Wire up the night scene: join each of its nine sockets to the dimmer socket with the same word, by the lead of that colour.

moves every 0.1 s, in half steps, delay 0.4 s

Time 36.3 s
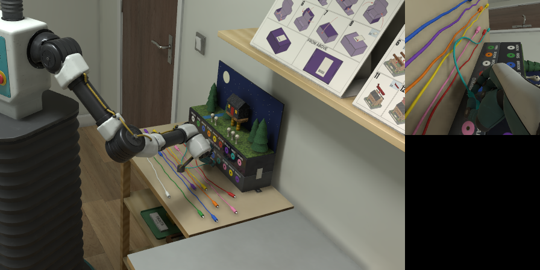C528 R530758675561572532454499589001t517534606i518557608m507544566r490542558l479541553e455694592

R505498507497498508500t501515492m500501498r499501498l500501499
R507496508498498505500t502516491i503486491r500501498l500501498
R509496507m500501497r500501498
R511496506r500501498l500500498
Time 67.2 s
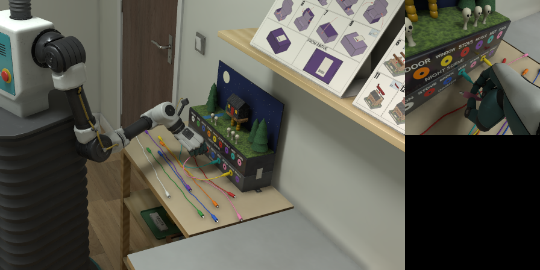C528 R517750678524591532579501438001t517534607i519555608m507545562r490543556l478542551e426717625

R537536490t501511494i501489493
R522528502500502500500t502513493
R508514503i501488492
Rt502509496i500491495
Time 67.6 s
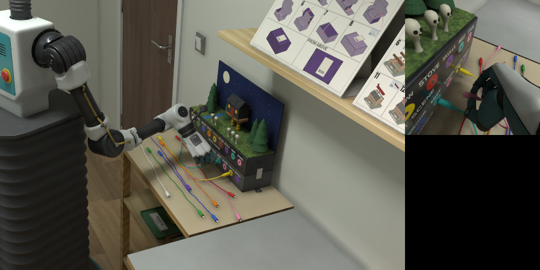C528 R528753665534592520549500413001t517534607i520555608m507545562r490543556l478542551e436714628

Rt501506497i500494496
hold
hold
hold
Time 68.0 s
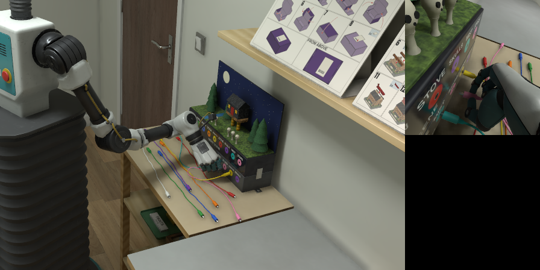C528 R534759664534592518546500411001t517535607i520555608m507545562r490543556l478542551e440711631

R500498500502504495500
R500500500503508492500
R503502503505510490500
R506498504503510492500
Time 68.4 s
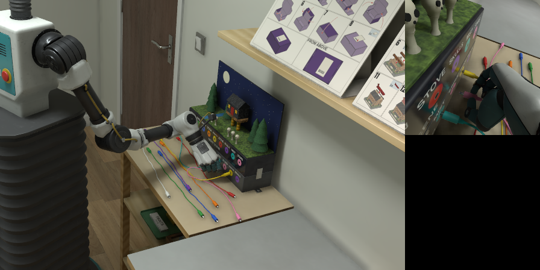C528 R534759664535592518546500411001t517534607i519555608m507545562r490543556l478542551e440712631

R508498505502506495500
R509496507
R509496507
R507496506
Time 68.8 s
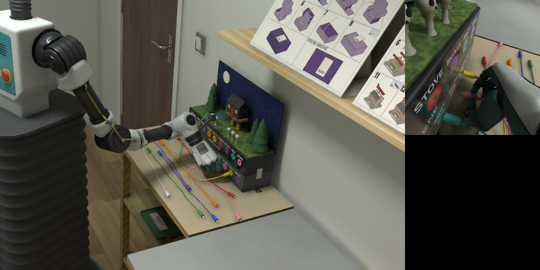C528 R535760664539590518542500409001t517534607i519555608m507545562r490543556l478542551e440712632

R503496503
R503496501
R501492502
R501492502
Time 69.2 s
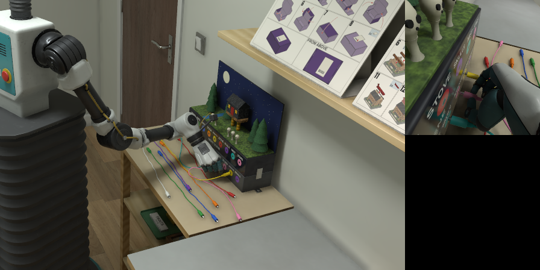C528 R537760665542589518539500408001t517534607i519555608m507545562r490543556l478542551e441711634

R501492502t501507497i502492496
R503494501t501508496i502491495
Rt501510495i502490494
Rt501511495i501489494
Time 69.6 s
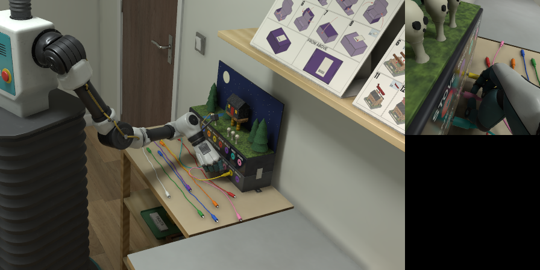C528 R538760665541589518539500408001t517534606i519555608m507545562r490543556l478542551e442710635

Rt501512494i500488493
Rt502512493i498488492
hold
Rt503508496i499491494
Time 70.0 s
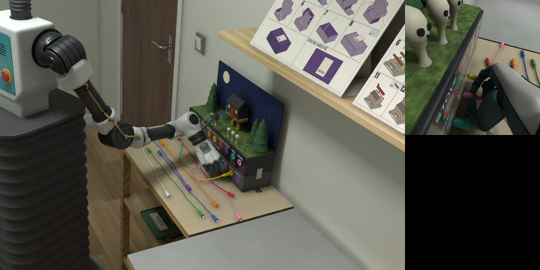C528 R538759665541589518539500408001t516534606i521555608m507545562r490543556l478542551e442710635

Rt503505498i500493496
R495498498
hold
hold
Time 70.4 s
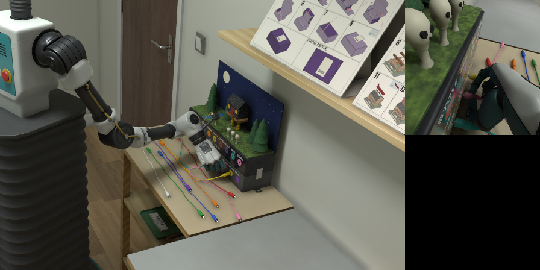C528 R539759665542589518539500408000t515535606i520555609m507545562r490543556l478542551e442710635

hold
hold
hold
R500494500t501508496i501492495m500500501r500500501
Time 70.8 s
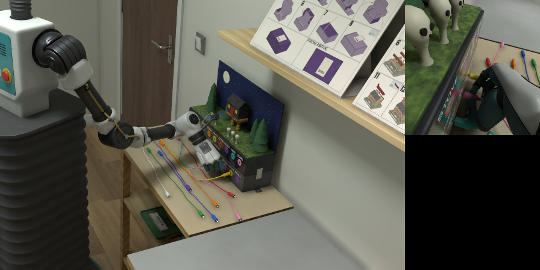C528 R538759665542589518540500408001t516534607i519555609m507545562r490543556l478542551e442710635

R503492501t502512494i502488492r500499501l500499501
R504492505t503515492i503486490
R507492506t504517491i504484489
R508492510t504520488i503481486r499501499l501500499
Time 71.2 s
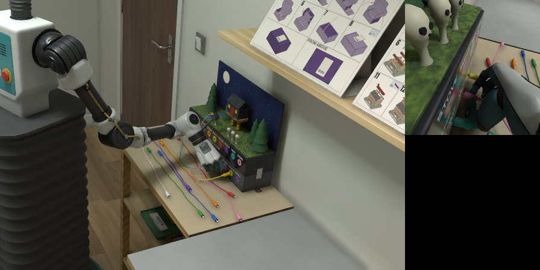C528 R538759665542589518540500408001t516534607i519555609m507545562r490543556l478542551e442710635

R510492509t505522486i505479483
R510492509t506525483i506477480m500500499
R511490506t506527481i506475477
Rt506529478i507473474
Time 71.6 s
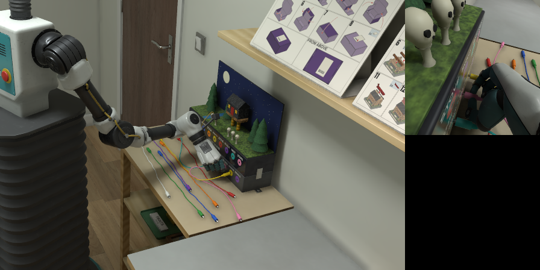C528 R539759666541589517539500408001t516535606i519555609m507545563r490542557l478541552e443709636

Rt507529478
R504492505
hold
hold
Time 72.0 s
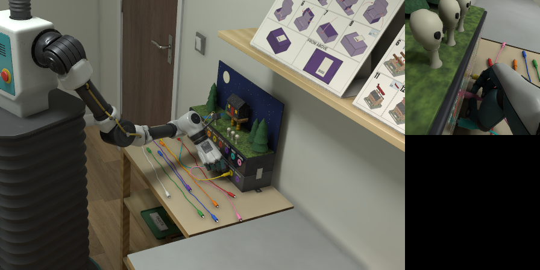C528 R540759666541590517539500408000t515535606i519555609m507545563r489543556l478541551e444709637

R498494501
R493496498500500500500t505522485i505477481
R492496497t502508496i502491495
Rt500499500i500501500
Rt499497500i499503500
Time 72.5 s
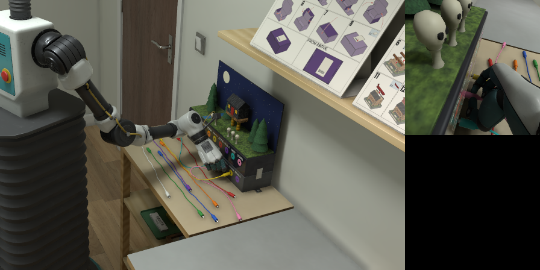C528 R540759667541589517539500408000t515536606i519556609m507545562r489543556l478541551e444709637

Rt499495501i499505500
Rt500493501i498508499m500499505r500498504l500500503
Rt501496500i499506499m500498507r500499503l500499503
Rt502497499i500502499m500498507r500498507l501498506
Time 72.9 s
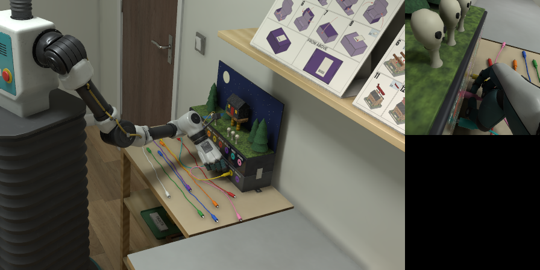C528 R540759666541590517539500408000t516535607i519556609m507545562r489543556l478541551e443709636

R496494501t502499499m499500506r500500504l500499503
R487476501m499500505r500500504l500500503
R472458506500498500500t502500500r500500502l500500502
R450446532500486500500t501502500r500500502
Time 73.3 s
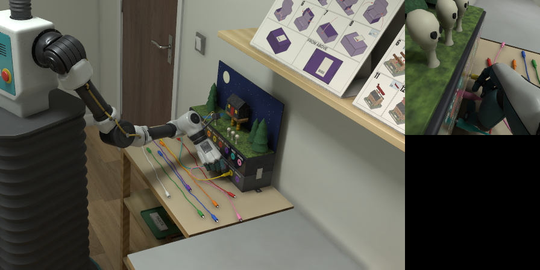C528 R539759666541590517539500408010t516529607i518564608m507544567r490542559l478541553e443709636

R430450563500470500500t500502500l501500501
R424466585499452498500r500499501l501500501
R431486593499440498500r500499501
R437498593498432501500
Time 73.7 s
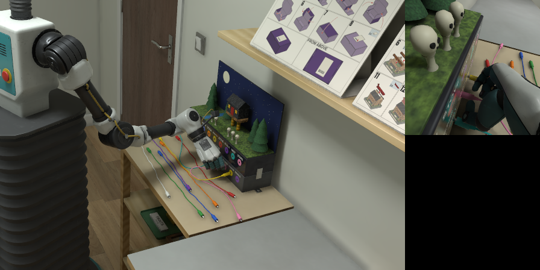C528 R537755667541590518540500408010t518528606i518564608m506543574r490541564l478540558e441710635

R444498588500430500500r500500501
R444498584500430500500
R444500584500430500500
R443498586500430500500
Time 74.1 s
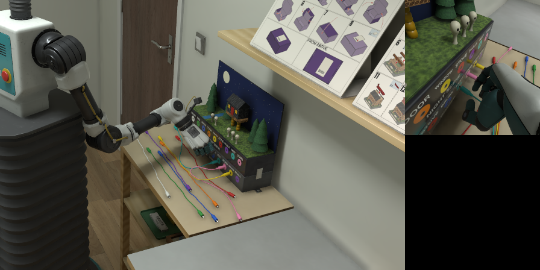C528 R524749682535590528564499423008t518530606i518564608m506543574r490541565l479540559e430715636

R442500589501432502500
R439504597501432502500
R438512599500436500500
R444526588502454499500
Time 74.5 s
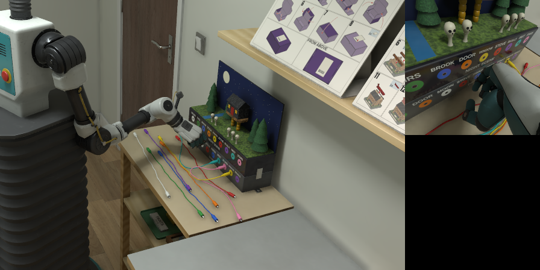C528 R512749700517590540592499461008t518530606i518564608m506543574r490540566l479540559e421717636

R455534571502474499500
R469536546501490502500
R480528527
R492516512500500500500
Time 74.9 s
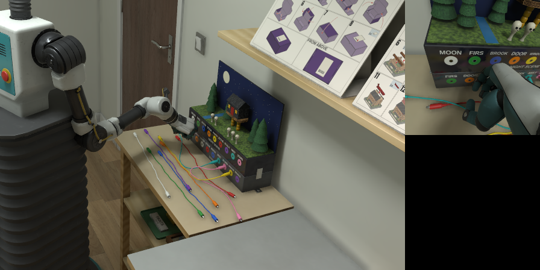C528 R500751718498590543600500506008t518530606i518564608m506543574r490540566l479540559e418716642

hold
hold
R497498499
hold
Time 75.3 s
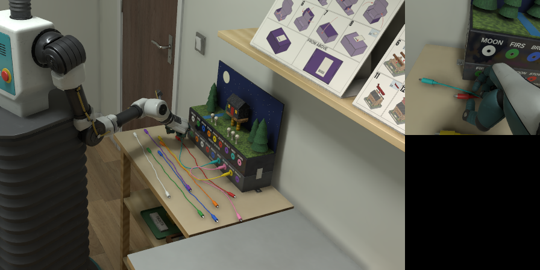C528 R494758729492590543598500518008t518530606i518564608m506543574r490540566l479540559e415715648

R501502504500488500500
R507508512500468500500
R514516518500456500500
R513524516500456500500
R507526512500468500500
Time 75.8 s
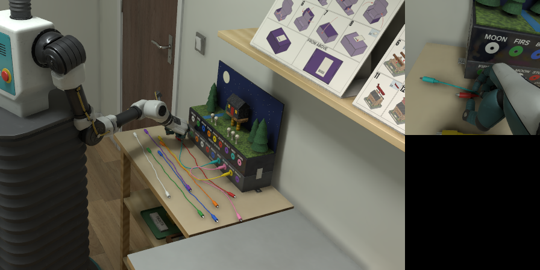C528 R494759730492590543598500518008t518530606i518564608m506543574r490540566l479540559e415715648

R505520509
R505514509i499504501
R507508506i499505501
R501506502i499507502
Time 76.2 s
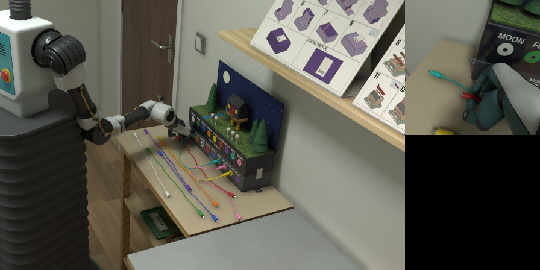C528 R495763732482590540591500541007t518530606i518561607m506543574r490540566l479540559e423713648

R490506495i498508502
R487506494i498508503
R488508496i498508503
R492510497i499506503
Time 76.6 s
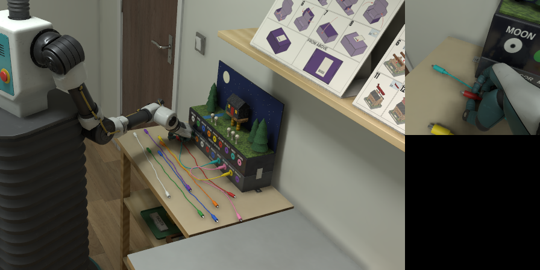C528 R495765732481590540588498547005t518530606i519559606m506543574r490540566l479540559e425713648

R496504500i500500501
Rt500505500i501496500
Ri501495500
Rt500503500i501494499
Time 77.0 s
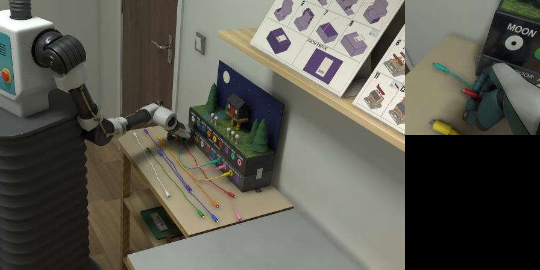C528 R494766732480590539588499547009t518530606i517567608m506543574r490540566l479540559e423714647

Ri500495500
Ri500495500
Rt499497500i500495500
Rt499496500i500495500
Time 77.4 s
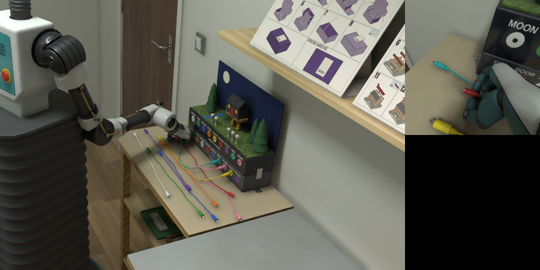C528 R494767732480590539588499547005t518534606i518565608m506543574r490540566l479540559e423714647

Rt500496500i501495500
Ri500495500
Ri500495500
Ri500495500
